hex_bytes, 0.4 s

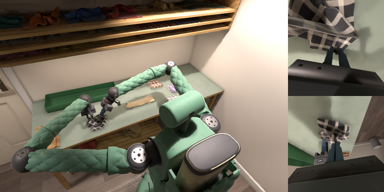R -292 947 810, -49 83 -25, 47 1 -88, 2. L -402 1031 829, 0 100 0, -91 0 -41, 18. Base. Camera 1045, 3 68 74, 100 -4 0

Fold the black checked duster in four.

800800800800800800FFF7FF80080080480E7FCE6C800800800
